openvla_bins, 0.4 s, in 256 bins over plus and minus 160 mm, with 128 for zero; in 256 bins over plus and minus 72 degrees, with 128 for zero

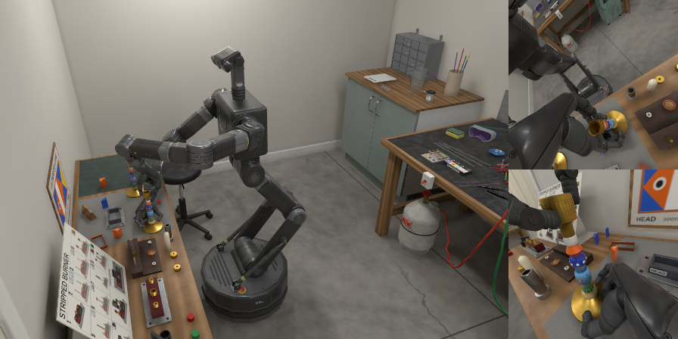R -442 239 1719, 47 87 -14, -77 33 -55, 36, tips 15 12 112, 15 82 114, 6 43 74, -10 40 66, -22 39 60. L -441 96 1633, -27 89 38, -87 -5 -49, 25, tips 15 -26 124, 24 -66 125, 6 -66 125, -10 -43 56, -22 -42 51. Base. Camera 1943, -1 -86 -51

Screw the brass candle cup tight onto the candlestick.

128 128 128 128 128 128 90 128 128 128 128 128 128 128 128 128 128 128 128 128 128 128 128 128 129 128 121 125 80 128 137 130 128 123 129 128 124 129 128 128 128 128 128 128 128 128 128
